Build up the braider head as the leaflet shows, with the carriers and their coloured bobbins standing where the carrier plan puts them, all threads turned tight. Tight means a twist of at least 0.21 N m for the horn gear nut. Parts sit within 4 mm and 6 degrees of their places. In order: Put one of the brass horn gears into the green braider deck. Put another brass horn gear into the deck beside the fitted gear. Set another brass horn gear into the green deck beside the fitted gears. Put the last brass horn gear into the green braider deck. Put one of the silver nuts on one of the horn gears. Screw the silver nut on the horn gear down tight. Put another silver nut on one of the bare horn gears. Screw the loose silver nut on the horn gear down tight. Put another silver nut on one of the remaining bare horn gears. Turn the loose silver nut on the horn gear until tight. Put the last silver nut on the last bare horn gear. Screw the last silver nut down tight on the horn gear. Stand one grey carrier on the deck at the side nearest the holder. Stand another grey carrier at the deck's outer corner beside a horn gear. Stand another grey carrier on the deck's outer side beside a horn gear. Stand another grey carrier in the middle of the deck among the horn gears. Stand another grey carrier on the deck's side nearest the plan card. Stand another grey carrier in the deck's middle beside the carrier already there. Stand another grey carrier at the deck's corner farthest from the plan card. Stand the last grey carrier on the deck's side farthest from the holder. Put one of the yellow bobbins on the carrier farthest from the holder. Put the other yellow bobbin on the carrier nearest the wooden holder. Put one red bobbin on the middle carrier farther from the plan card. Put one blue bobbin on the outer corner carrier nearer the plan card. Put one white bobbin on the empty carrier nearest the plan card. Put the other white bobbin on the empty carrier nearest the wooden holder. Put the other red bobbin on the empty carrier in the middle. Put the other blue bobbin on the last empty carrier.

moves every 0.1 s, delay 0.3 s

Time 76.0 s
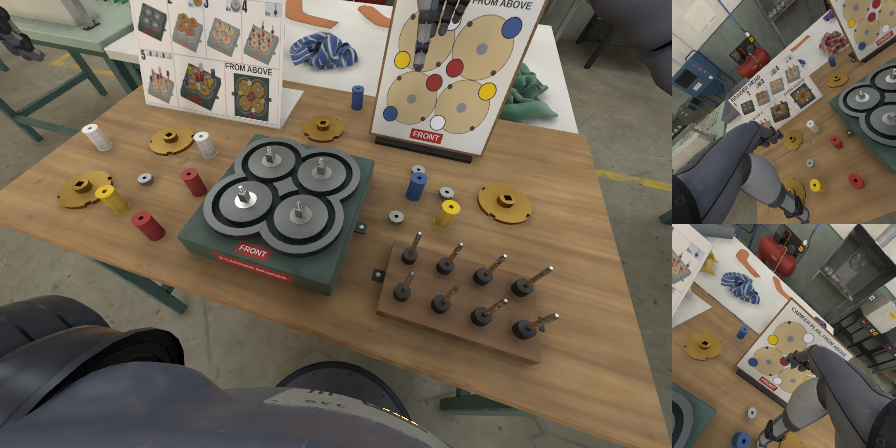C556 R533548370500600500526500597096t515488623i521606624m504606625r487607622l472604602e585530298 L395542336500600500474500403096t515512623i521394624m504394625r487393622l472396602e364553267 E515556

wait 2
L500500500500499500500
L501499500500498499500
L501498500500498498500
L502498501500497497500
L502498501500495497500
L502498501501494496500e501503502
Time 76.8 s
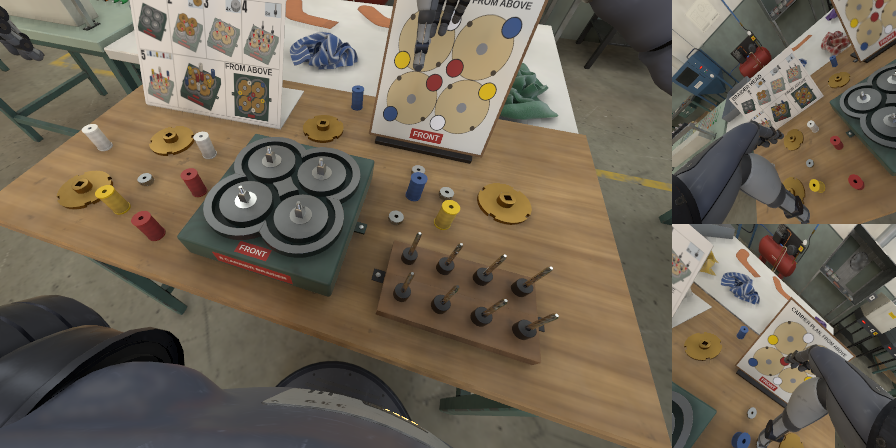C556 R533548370500600500526500597096t515488623i521606624m504606625r487607622l472604602e585530298 L395541336502600500476500403096t515512623i521394624m504394625r487393622l472396602e364553267 E515556

L502497502501493495500
L503496502500492494500e501503504
L504495502500491494500e501502505
L504494503501491493500e501502504
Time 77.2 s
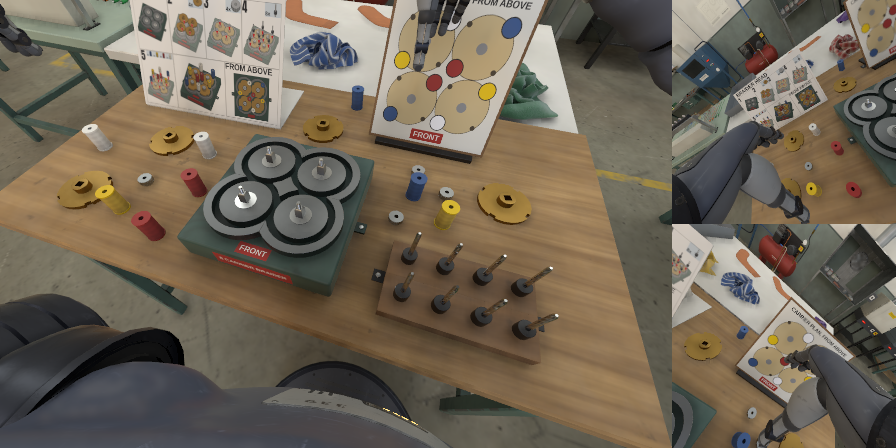C556 R533548370500600500526500597096t515488623i521606624m504606625r487607622l472604602e585530298 L396540337507600501483502401096t515512623i521394624m504394625r487393622l472396602e365554267 E515556

L504494503501490492500e501504504
L503494503501489491500e502502506
L504492504501488491500e501503505
L504491504501487490500e501502505
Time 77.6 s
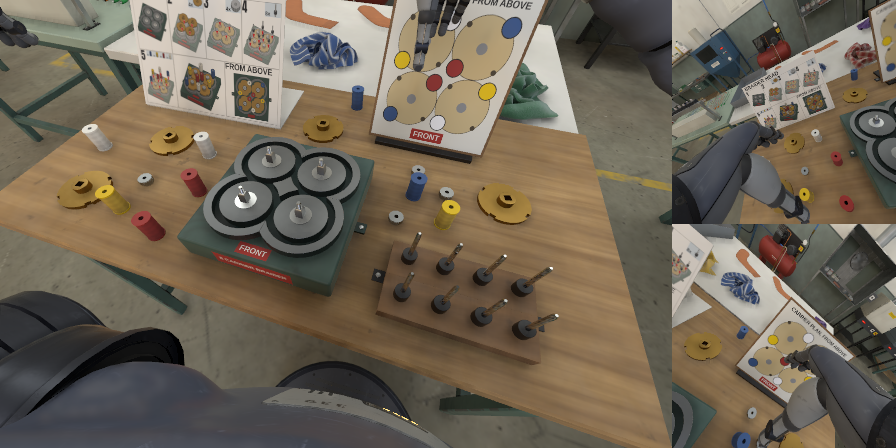C556 R533548370500600500526500597096t515488623i521606624m504606625r487607622l472604602e585530298 L398538338517599503497504400096t515512623i521394624m504394625r487393622l472396602e365554269 E515556

L505490504501487490500e502501508
L505489504501486489500e502501508
L505489504502485488500e502501507
L504488504502485487500e501500504
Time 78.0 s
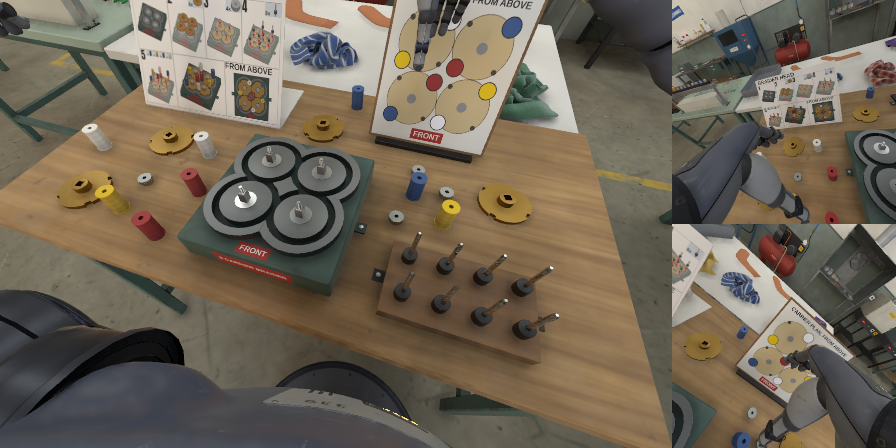C556 R533548370500600500526500597096t515488623i521606624m504606625r487607622l472604602e585530298 L400534340532594510519504402096t515512623i521394624m504394625r487393622l472396602e366556272 E515556

L504486505502485487500e501498505
L504485505502485486500e502499508
L504484504503485486500e502498507
L503483504503484485500e502497507
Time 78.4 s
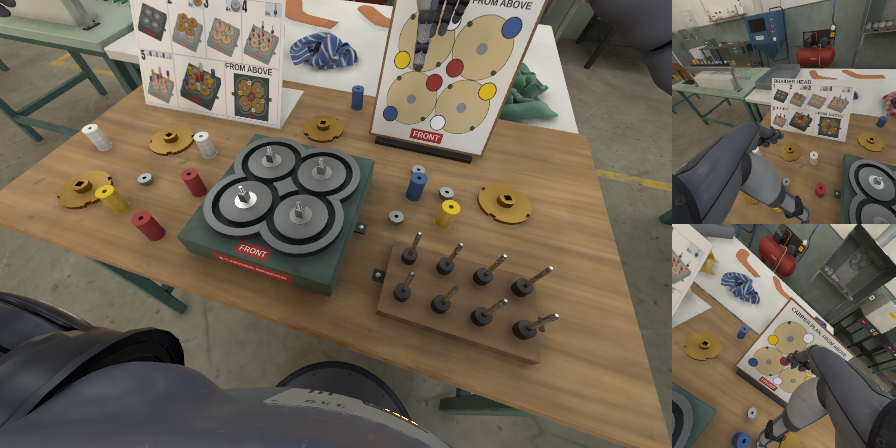C556 R533548370500600500526500597096t515488623i521606624m504606625r487607622l472604602e585530298 L402529342544587520539501408096t515512623i521394624m504394625r487393622l472396602e366556274 E515556

L503484504503485485500e502498507
L503485504504487486500e502498506
L506489506503490488500e502501507
L509495509503494491500e504501510
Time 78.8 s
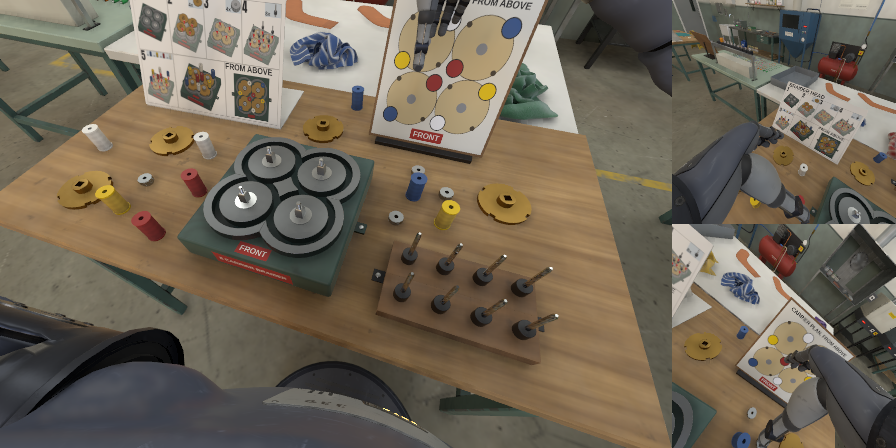C556 R533548370500600500526500597096t515488623i521606624m504606625r487607622l472604602e585530298 L404521345557573537561492421096t515512623i521394624m504394625r487393622l472396602e367555278 E515556

L514500512502499495500e505504513
L519506514501504499500e506507515
L524510516502508503500e506505513
L529512516502511505500e507507515
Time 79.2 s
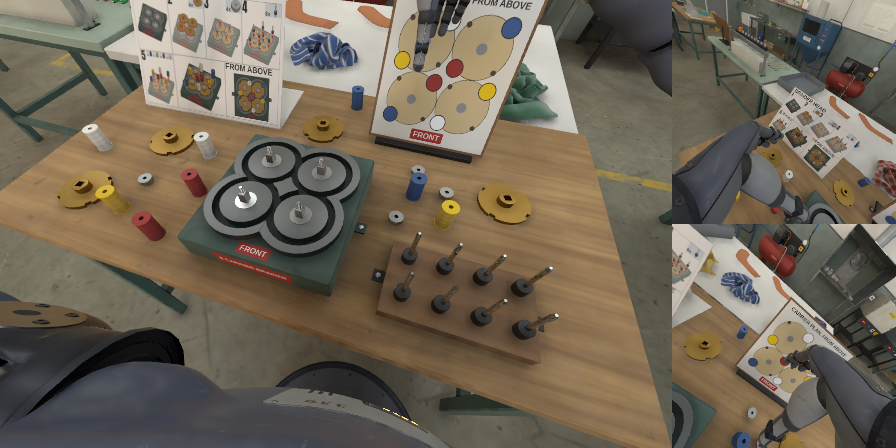C556 R533548370500600500526500597096t515488623i521606624m504606625r487607622l472604602e585530298 L408517349562564546568487427096t515512623i521394624m504394625r487393622l472396602e368555281 E515556

L533512515501513507500e509505519
L535512513501515508500e510505520
L537512511501515507500e511503520
L538511509501515507500
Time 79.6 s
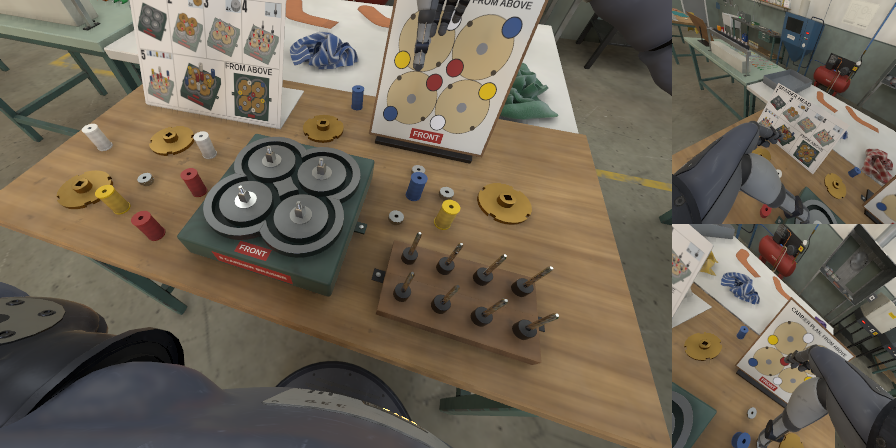C556 R533548370500600500526500597096t515488623i521606624m504606625r487607622l472604602e585530298 L419522355564566539558491419096t515512623i521394624m504394625r487393622l472396602e371557287 E515556

L538509506500515508500e512496520
L539509502499515509500e512494520
L538508499499515509500e513493520
L537506498499514510500e513489519
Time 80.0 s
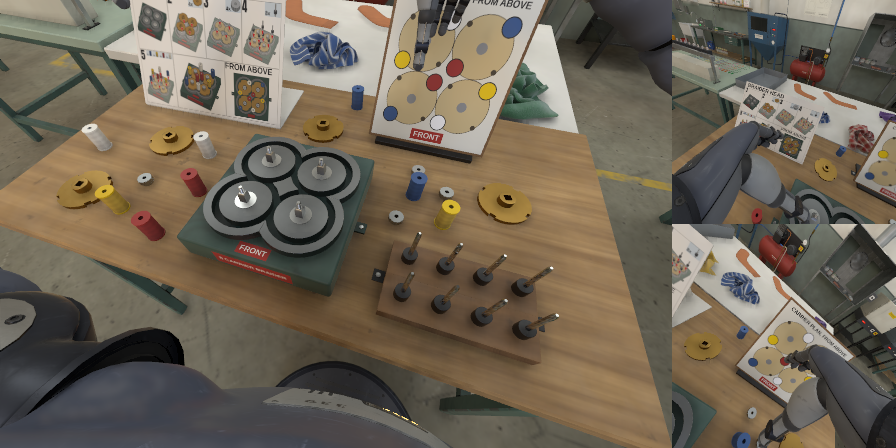C556 R533548370500600500526500597096t515488623i521606624m504606625r487607622l472604602e585530298 L435527359563574525538498408096t515512623i521394624m504394625r487393622l472396602e376558296 E515556

L535505496500514510500e513485517
L533505494500513511500e512486516
L530504493500512511500e513484516
Re500500500 L527503493500512511500e512482513
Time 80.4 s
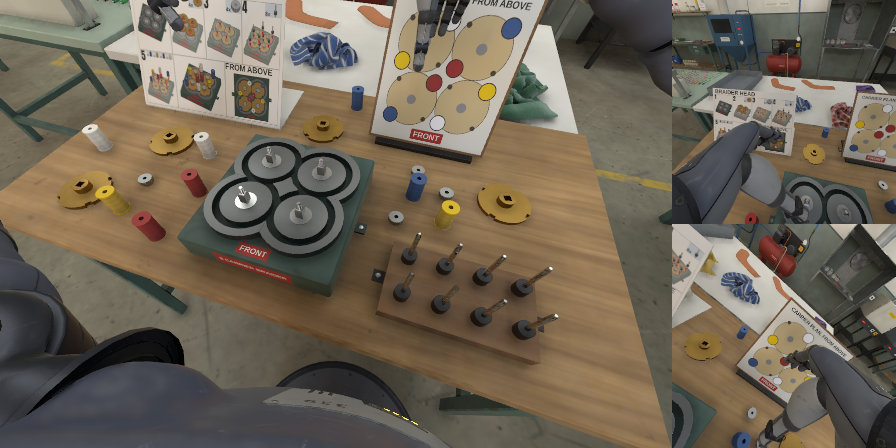C556 R533548370500600500526500597096t515488623i521606624m504606625r487607622l472604602e585530298 L452531358555583510517501401096t515512623i521394624m504394625r487393622l472396602e382554305 E515556

L524503493500511512500e510481510
L521503493501509512500e511480509
L519502493501509511500e510480507
L516502493501508510500e510482506
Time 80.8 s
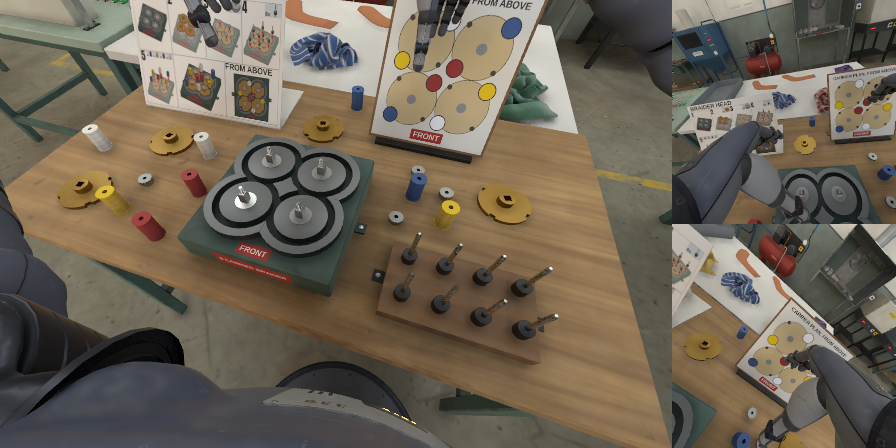C556 R533548370500600500526500597096t515488623i521606624m504606625r487607622l472604602e585530298 L464533355540592501498502400096t515512623i521394624m504394625r487393622l472396602e387547311 E515556

L514502494501506510500e509482505
L511502494501506510500e509483504
L509501495501505509500e507484502
L507501496501504508500e506485501
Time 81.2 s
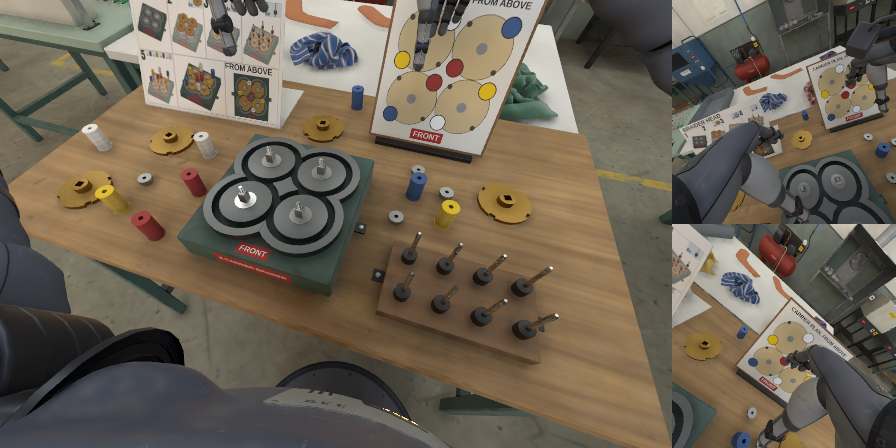C556 R533548370500600500526500597096t515488623i521606624m504606625r487607622l472604602e585530298 L471534352524597498485502401096t515512623i521394624m504394625r487393622l472396602e392538315 E515556

L506501496501504508500e505487501
L504501497501503507500e504488500
L503501497501502505500e503490499
L502500498501502504500
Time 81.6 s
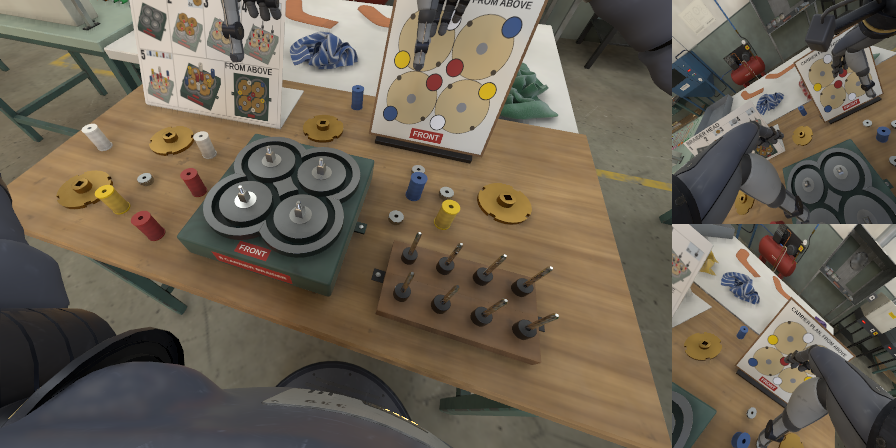C556 R533548370500600500526500597096t515488623i521606624m504606625r487607622l472604602e585530298 L474535350510599499478501403096t515512623i521394624m504394625r487393622l472396602e395531316 E515556

L502500498501501504500
Le502494499
L500500500500500501500
hold
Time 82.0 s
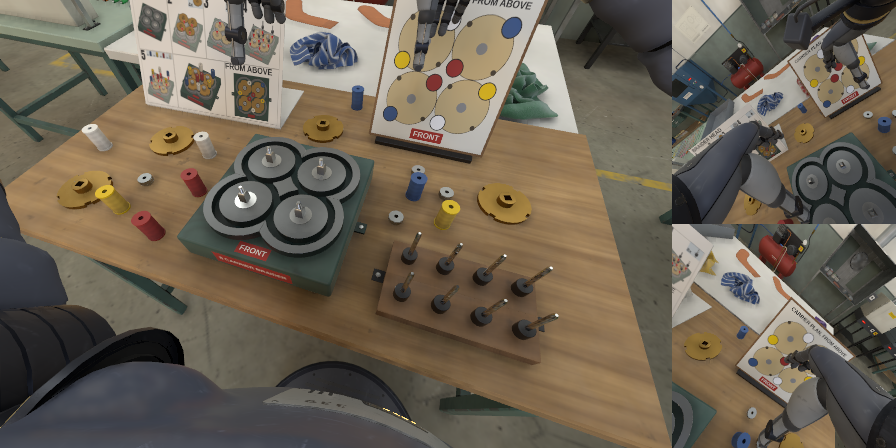C556 R533548370500600500526500597096t515488623i521606624m504606625r487607622l472604602e585530298 L475536349502600500474500403096t515512623i521394624m504394625r487393622l472396602e397527316 E515556

L500500499
hold
hold
B500500499
B503500491
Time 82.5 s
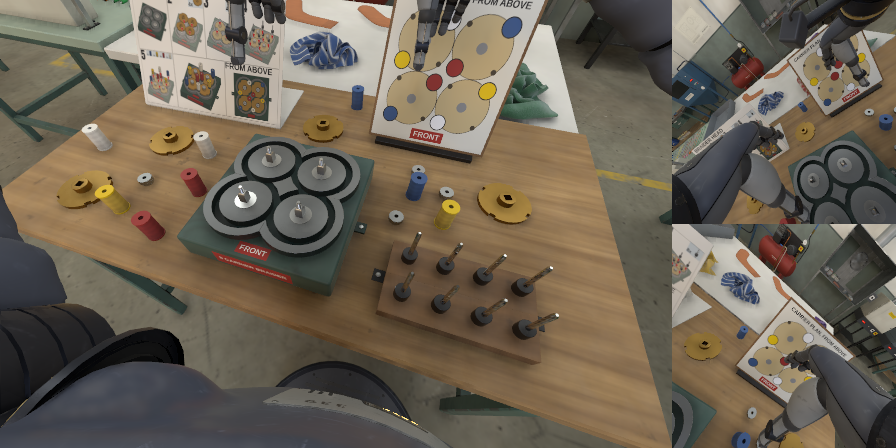C556 R533548370500600500526500597096t515488623i521606624m504606625r487607622l472604602e585530298 L475536349500600500474500403096t515512623i521394624m504394625r487393622l472396602e398525316 E515556

B508500475
R503501501 L502500502 B513500458
L504501503500501501500 B516499445
R504501501 L504501501 B519499437
B521499435
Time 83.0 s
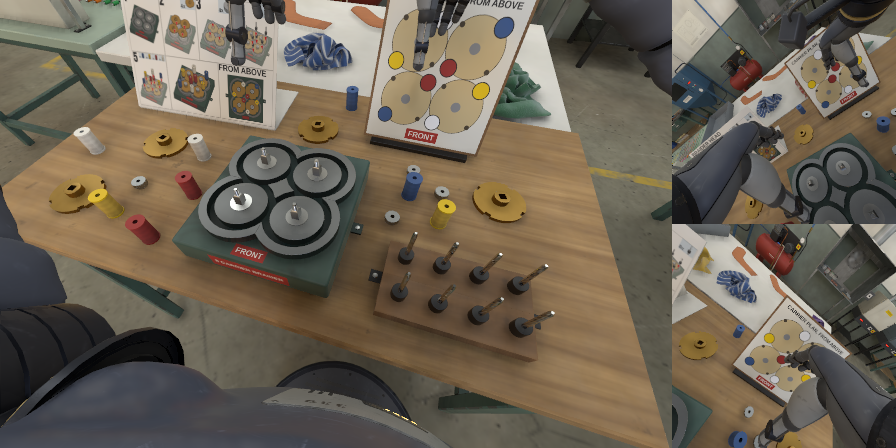C556 R533547370500600500526500597096t515488623i521606624m504606625r487607622l472604602e586530299 L475535349501600500474500403096t515512623i521394624m504394625r487393622l472396602e398525317 E515556

L501499499 B520499437
B517499443
B514499454
L499499498 B510500470
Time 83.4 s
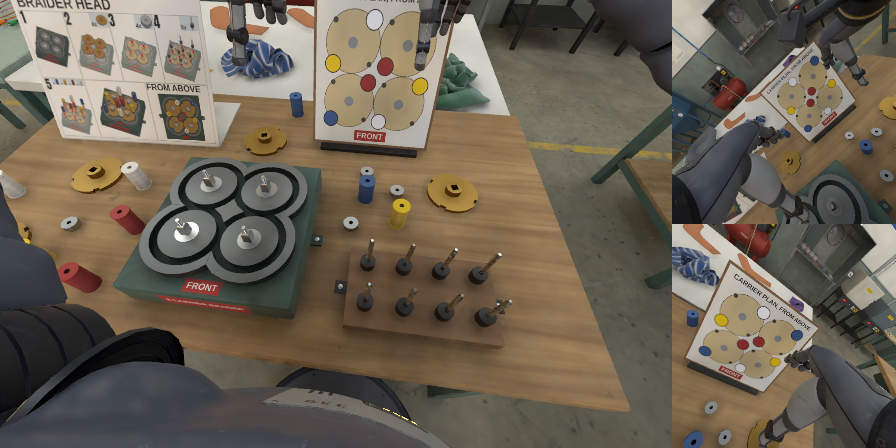C556 R533548369500600500526500597096t515488623i521606624m504606625r487607622l472604602e585530298 L476536349500600500473500404096t515512623i521394624m504394625r487393622l472396602e398525316 E515556

L497499498 B504500487
R496499499
L496499498 B500500499
B501500497
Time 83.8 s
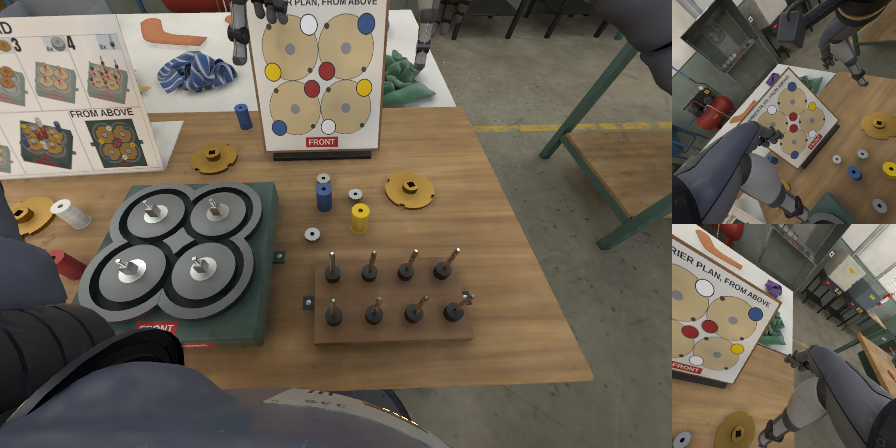C556 R533548369500600500526500597096t515488623i521606624m504606625r487607622l472604602e585530298 L476536349499600500473500404096t515512623i521394624m504394625r487393622l472396602e397525316 E515556

B502500494
B503500492
B503500491
B503500490
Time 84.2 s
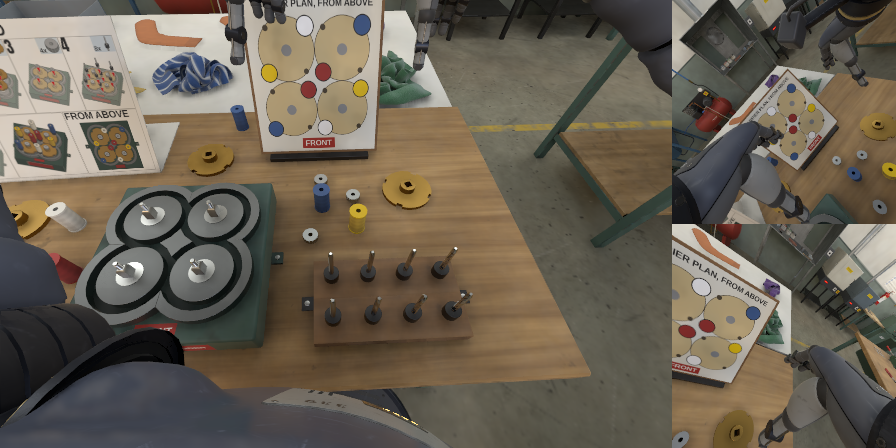C556 R533547370500600500526500597096t515488623i521606624m504606625r487607622l472604602e585530299 L475535349500600500474500404096t515512623i521394624m504394625r487393622l472396602e398525316 E515556

B503500489
B504500487
B505500486
B505500485
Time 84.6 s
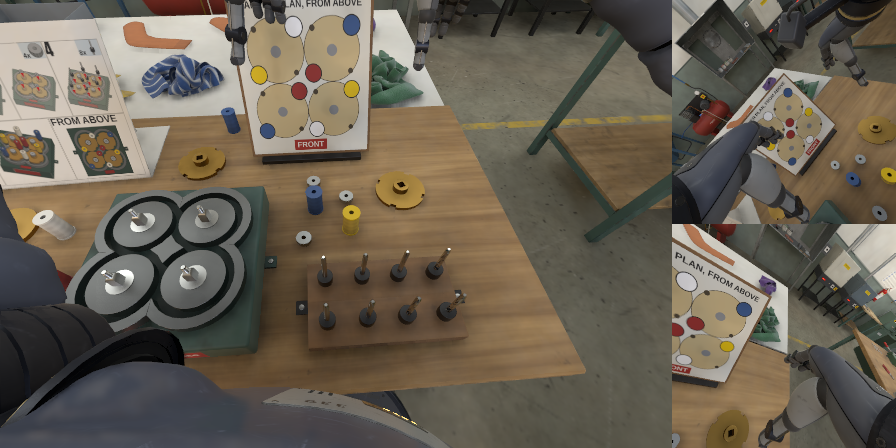C556 R533548370500600500526500597096t515488623i521606624m504606625r487607622l472604602e585530298 L475536349500600500474500404096t515512623i521394624m504394625r487393622l472396602e398525316 E515556

B504500484
B505500484
B505500483
B505500483
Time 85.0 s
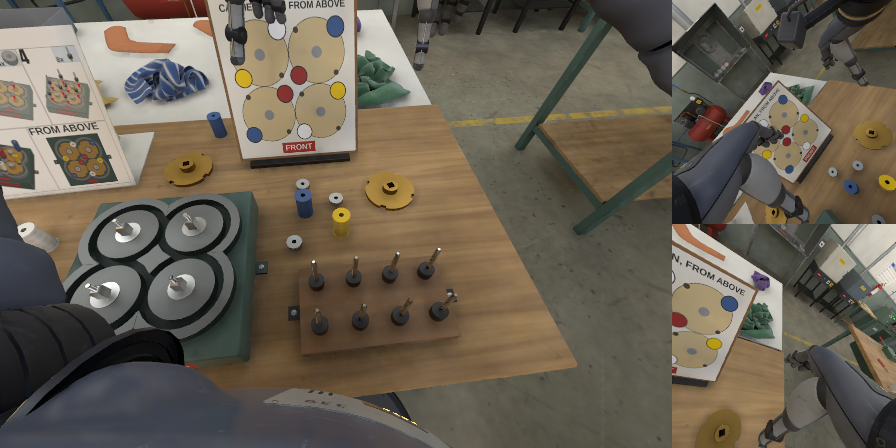C556 R533548370500600500526500597096t515488623i521606624m504606625r487607622l472604602e585530298 L475536349500600500474500404096t515512623i521394624m504394625r487393622l472396602e398525316 E515556

B505500483
B506500483
B506500482
B505500483
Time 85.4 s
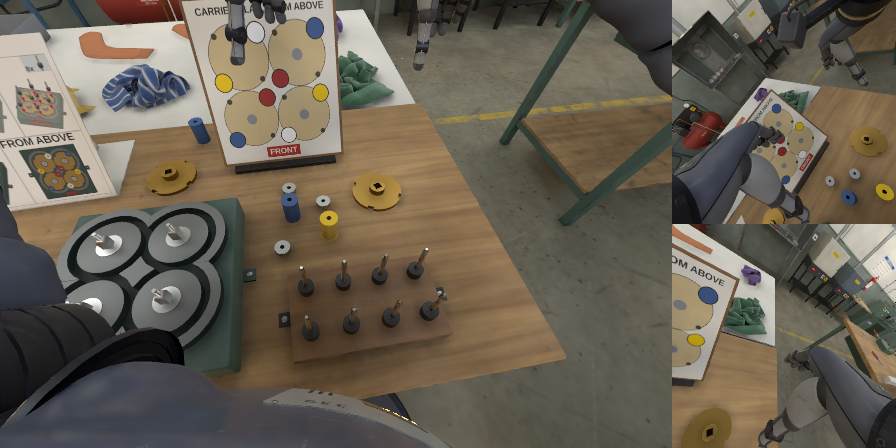C556 R533548370500600500526500597096t515488623i521606624m504606625r487607622l472604602e585530298 L475536349500600500474500404096t515512623i521394624m504394625r487393622l472396602e398525317 E515556

B505500484
B505500484
B505500485
B504500486
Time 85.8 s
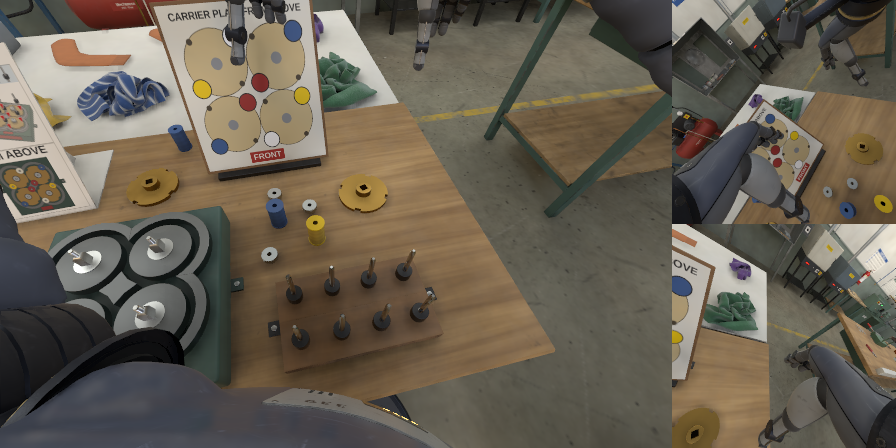C556 R533548370500600500526500597096t515488623i521606624m504606625r487607622l472604602e585530298 L475536349500600500474500404096t515512623i521394624m504394625r487393622l472396602e398525316 E515556

B504500487
B504500488
B503500490
B502500491
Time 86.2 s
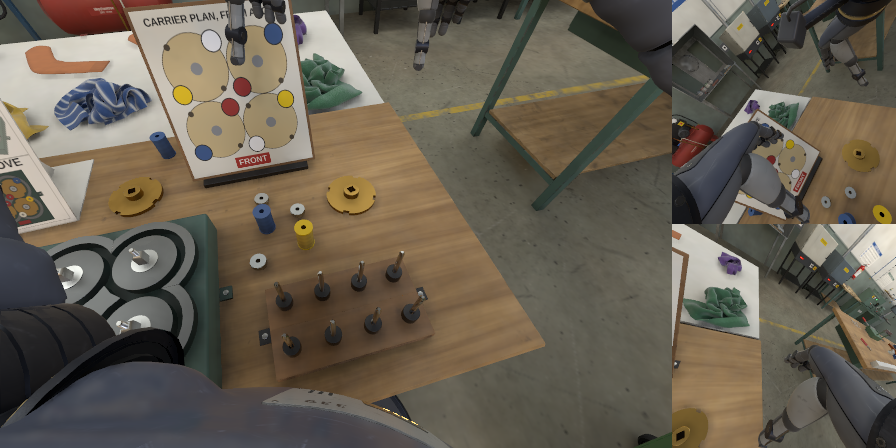C556 R533548370500600500526500597096t515488623i521606624m504606625r487607622l472604602e585530298 L475536349500600500474500404096t515512623i521394624m504394625r487393622l472396602e398525316 E515556

B502500493
B502500494
B502500496
B501500497
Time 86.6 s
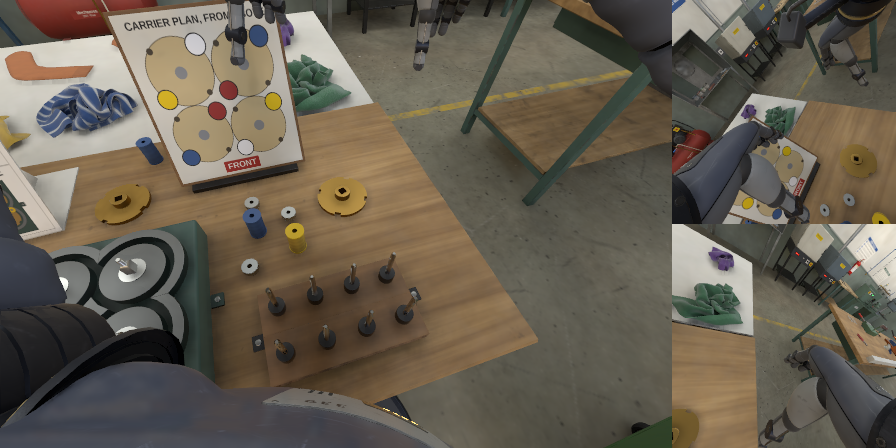C556 R533548370500600500526500597096t515488623i521606624m504606625r487607622l472604602e585530298 L475536349500600500474500404096t515512623i521394624m504394625r487393622l472396602e398525316 E515556

hold
hold
hold
B501500499
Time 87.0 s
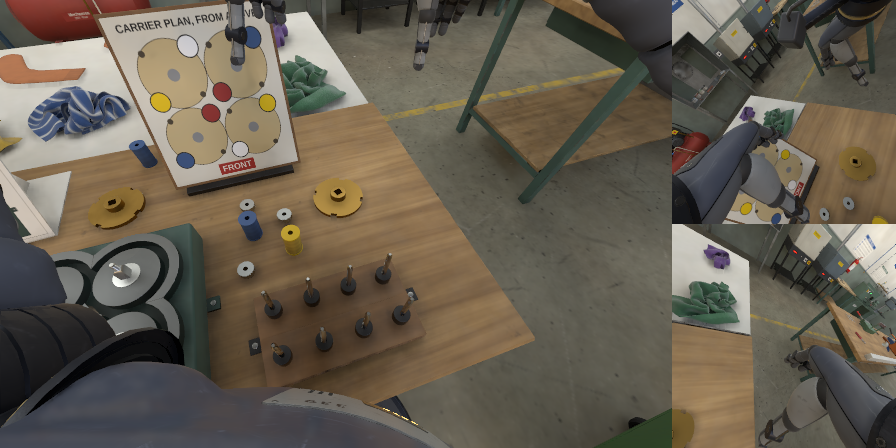C556 R533548370500600500526500597096t515488623i521606624m504606625r487607622l472604602e585530298 L475536349500600500474500404096t515512623i521394624m504394625r487393622l472396602e398525316 E515556

B501500498
B501500497
B501500497
B501500496
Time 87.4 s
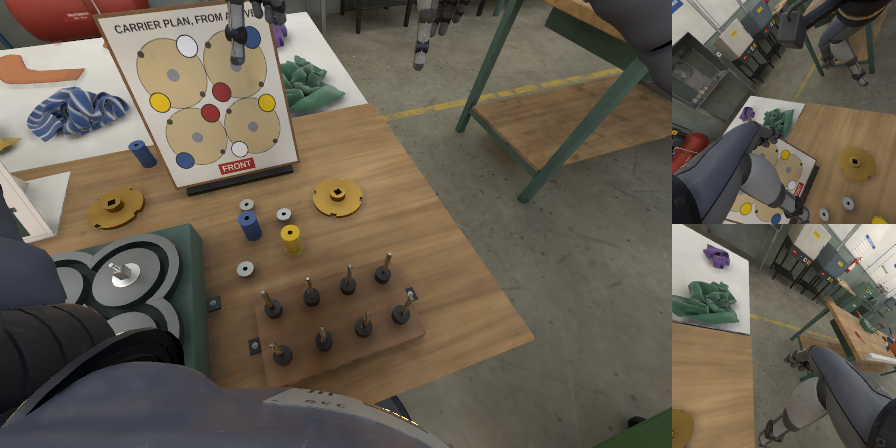C556 R533548370500600500526500597096t515488623i521606624m504606625r487607622l472604602e585530299 L475535349500600500474500404096t515512623i521394624m504394625r487393622l472396602e398525316 E515556

B501500495
B501500495
B502500495
B502500494
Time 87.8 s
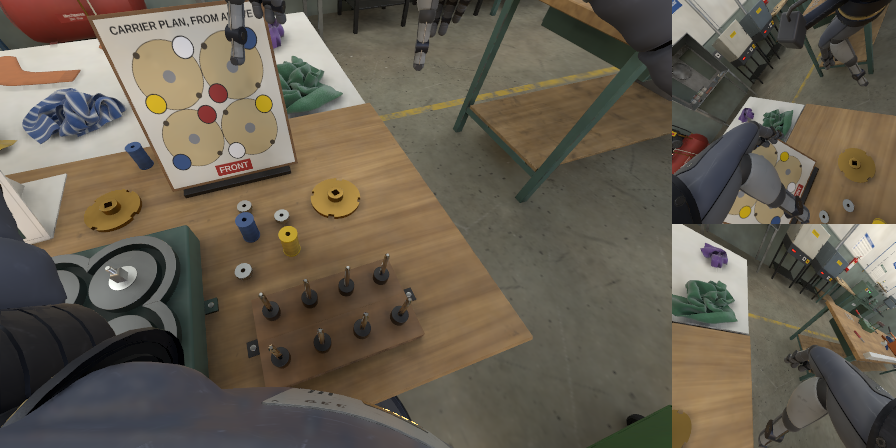C556 R533548370500600500526500597096t515488623i521606624m504606625r487607622l472604602e585530298 L475535349500600500474500404096t515512623i521394624m504394625r487393622l472396602e398525316 E515556

B502500493
B502500493
B502500493
B502500493
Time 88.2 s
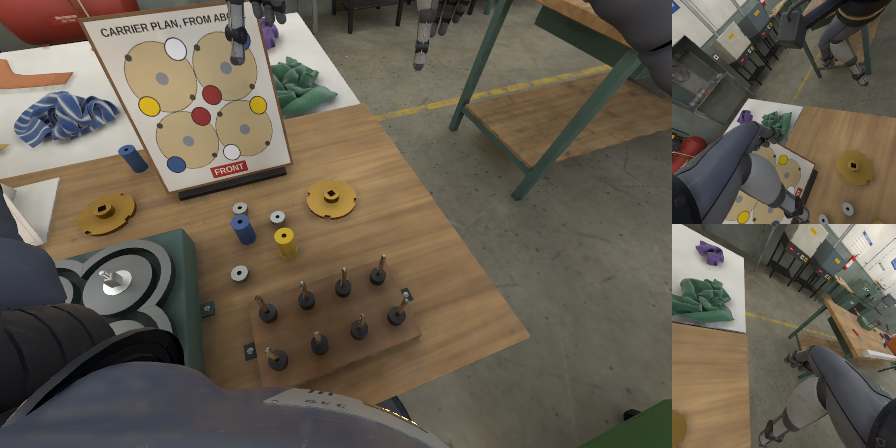C556 R533548370500600500526500597096t515488623i521606624m504606625r487607622l472604602e585530298 L475535349500600500474500404096t515512623i521394624m504394625r487393622l472396602e398525316 E515556

B503500492
B503500492
B502500492
B502500492
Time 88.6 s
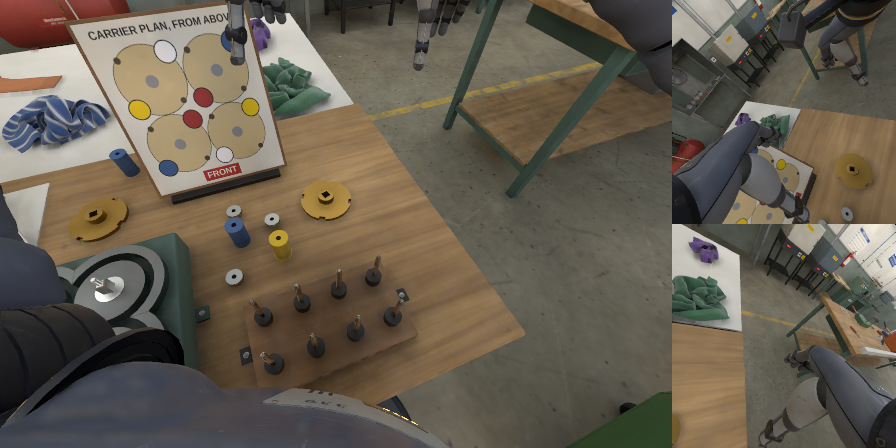C556 R533548370500600500526500597096t515488623i521606624m504606625r487607622l472604602e585530298 L475535349500600500474500404096t515512623i521394624m504394625r487393622l472396602e398525317 E515556

B500500500
hold
hold
hold
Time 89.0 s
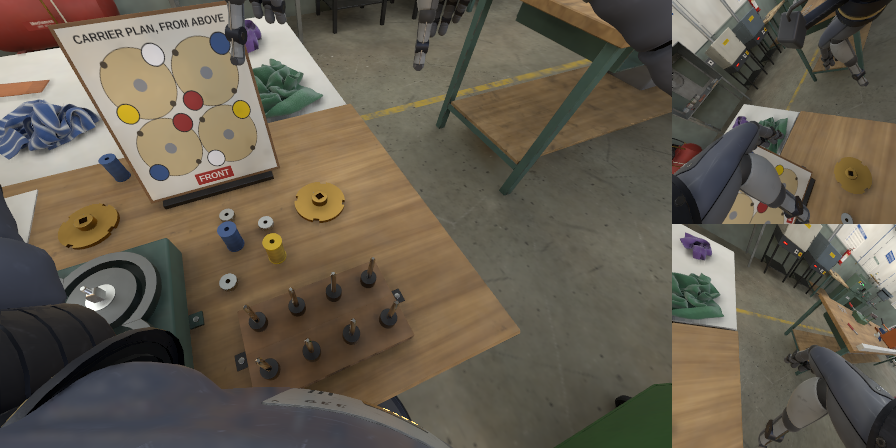C556 R533548370500600500526500597096t515488623i521606624m504606625r487607622l472604602e585530298 L475536349500600500474500404096t515512623i521394624m504394625r487393622l472396602e398525316 E515556

hold
hold
hold
hold
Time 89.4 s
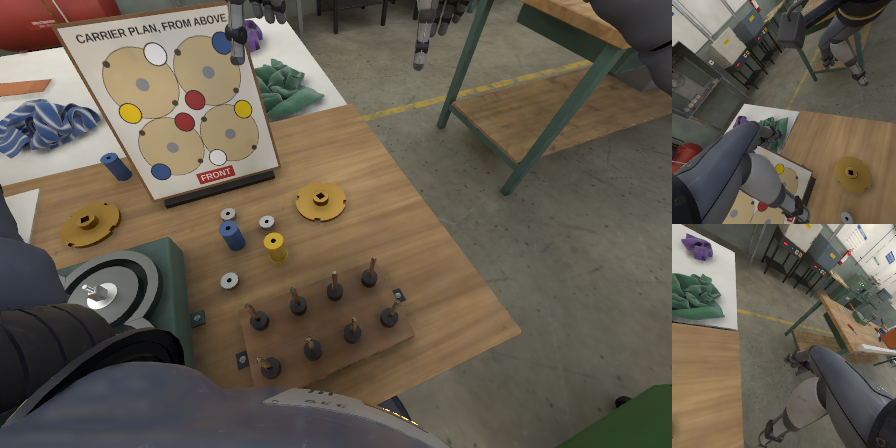C556 R533548370500600500526500597096t515488623i521606624m504606625r487607622l472604602e585530298 L475535349500600500474500404096t515512623i521394624m504394625r487393622l472396602e398525316 E515556

hold
hold
hold
hold
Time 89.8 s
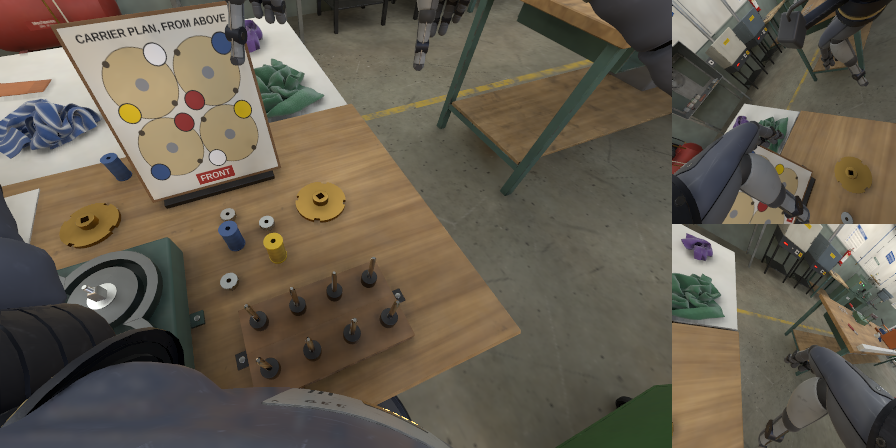C556 R533548370500600500526500597096t515488623i521606624m504606625r487607622l472604602e585530298 L475535349500600500474500404096t515512623i521394624m504394625r487393622l472396602e398525316 E515556

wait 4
B499500502
B498500505
B498500509
B498500509
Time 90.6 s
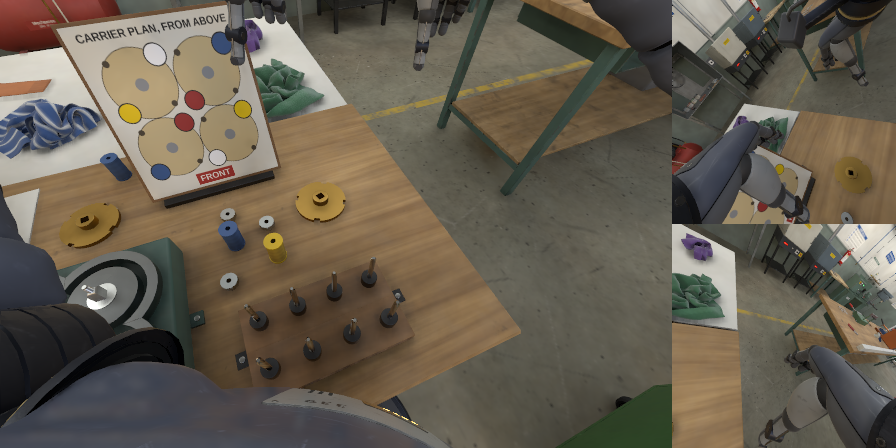C556 R533548370500600500526500597096t515488623i521606624m504606625r487607622l472604602e585530298 L475536349500600500474500404096t515512623i521394624m504394625r487393622l472396602e398525316 E515556

B500500499
B498500495
B490500496
B479500498
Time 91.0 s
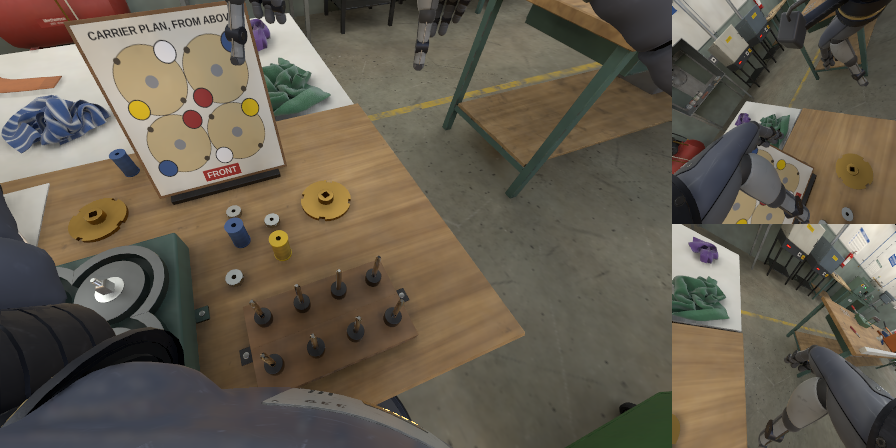C556 R533548370500600500526500597096t515488623i521606624m504606625r487607622l472604602e585530298 L475535349500600500474500404096t515512623i521394624m504394625r487393622l472396602e398525316 E515556

B470500497
B461500496
B453500495
B446500494
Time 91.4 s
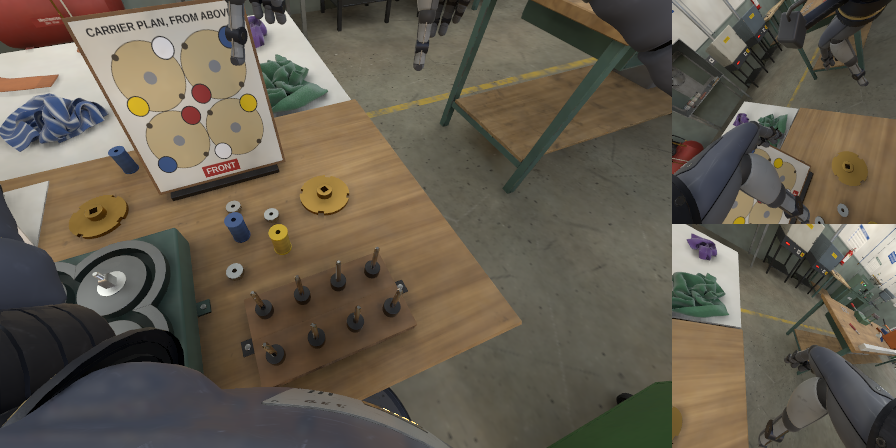C556 R533548369500600499526501597096t515488623i521606624m504606625r487607622l472604602e585530299 L475536349500600500474500404096t515512623i521394624m504394625r487393622l472396602e398525317 E515556

B441500493
B437501493
B434501493
B432500494
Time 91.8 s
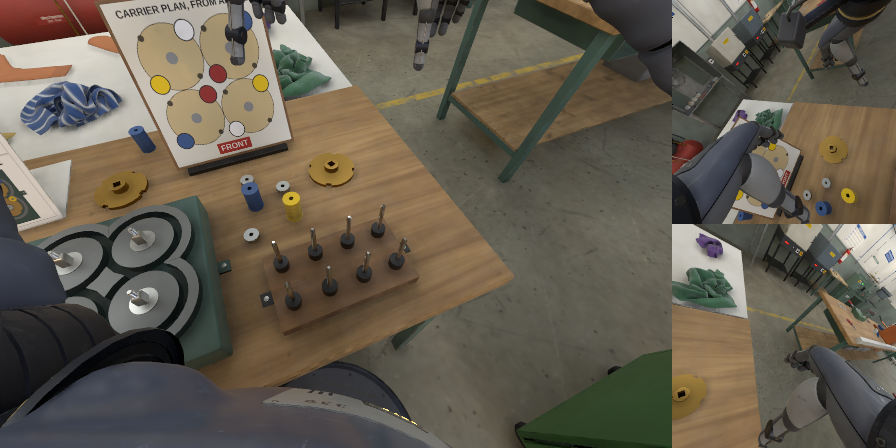C556 R533548369500600500526500597096t515488623i521606624m504606625r487607622l472604602e585530301 L475536349500600500474500404096t515512623i521394624m504394625r487393622l472396602e398525318 E515556

B433500494
B435501492
B438501493
B442500495
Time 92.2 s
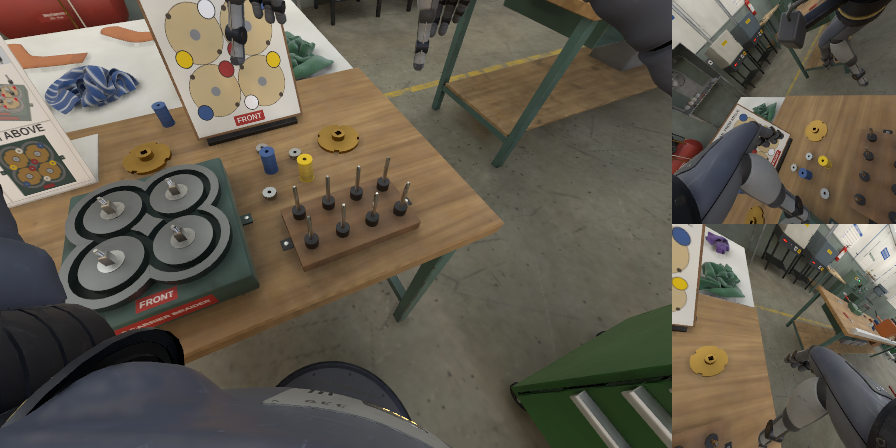C556 R533548370500600500526500597096t515488623i521606624m504606625r487607622l472604602e586530302 L475535349500600500474500404096t515512623i521394624m504394625r487393622l472396602e398525320 E515556

B448500496
B455500495
B463500496
B471500497
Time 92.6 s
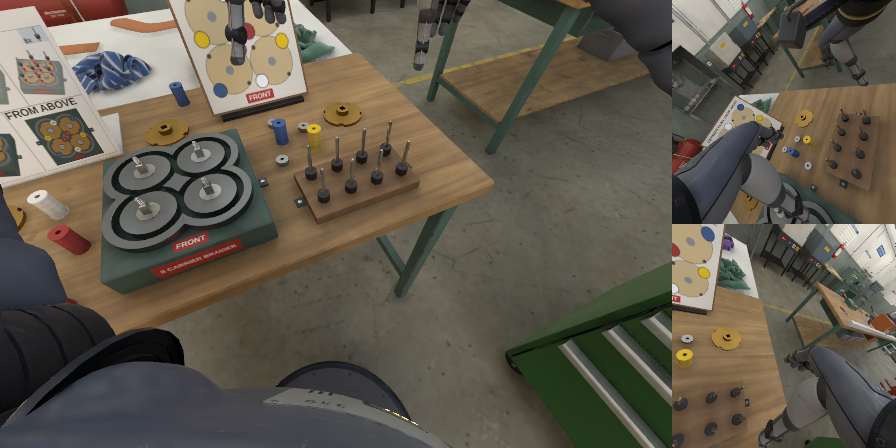C556 R533548370500600500526500597096t515488623i521606624m504606625r487607622l472604602e585530302 L475535349500600500474500404096t515512623i521394624m504394625r487393622l472396602e398525319 E515556

B481500498
B491500499
B500500504
B506500513
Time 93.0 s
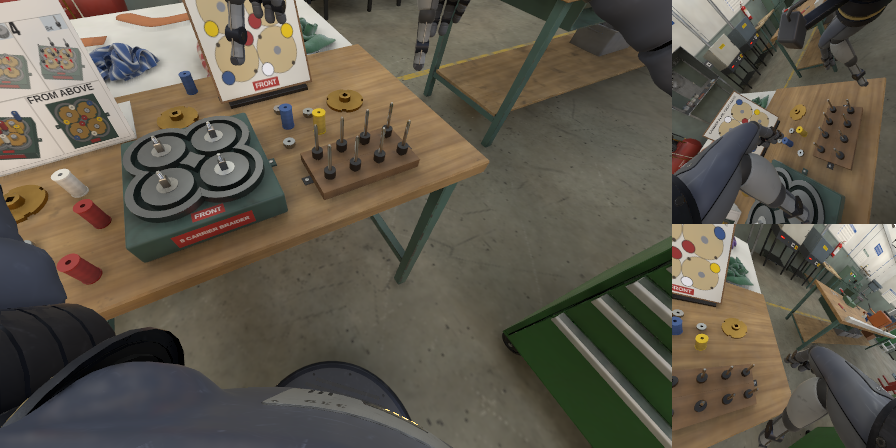C556 R533547370500600500526500597096t515488623i521606624m504606625r487607622l472604602e585530300 L475535349500600501474500404096t515512623i521394624m504394625r487393622l472396602e398525318 E515556

B511500526
R498500501 B515501538
L497500500 B519501549
B523501557
